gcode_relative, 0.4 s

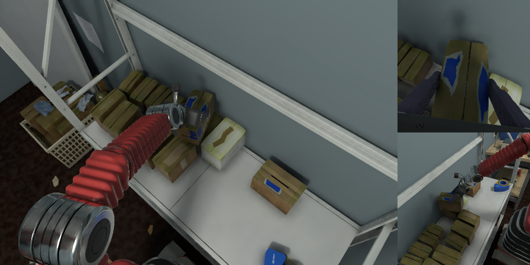R 690 313 252, 61 22 -76, 33 -94 0, 87. Camera 307 -139 1095, 33 38 -86, 66 -75 -8

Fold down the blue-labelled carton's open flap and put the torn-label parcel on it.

G91 G1 X-4.7 Y-38.2 Z0.4 A-0.1 B-0.1 C6.2 S84.4
